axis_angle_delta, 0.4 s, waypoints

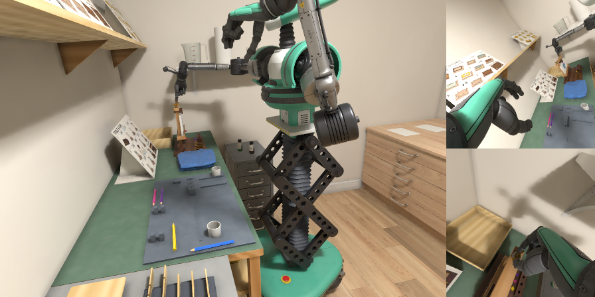R 480 -671 1071, 24 9 -97, 1 -100 -9, 6, tips 15 32 125, 15 62 125, 6 44 75, -10 40 66, -21 39 60. L 300 302 1326, 30 -40 -87, -51 71 -50, 57, tips 15 -11 124, 23 -83 126, 6 -82 126, -10 -40 66, -21 -39 59. Base. Camera 488 1038 1315, -16 -93 -34, -98 19 -8

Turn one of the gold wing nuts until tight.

right position: -0.1 0.2 -0.2; rotation: -0.12 -0.28 -0.95 51.8; gripper: 0.4; thumb: 0.1 0.2 -0.1; index: 0.0 0.0 0.1; middle: 0.0 0.0 0.0; ring: -0.1 0.0 0.0; little: 0.0 0.0 0.0
left position: 0.0 0.0 0.0; thumb: 0.0 -0.1 0.0; ring: 0.0 0.0 0.0; little: 0.0 0.0 0.0
base: 0.0 0.0 0.0
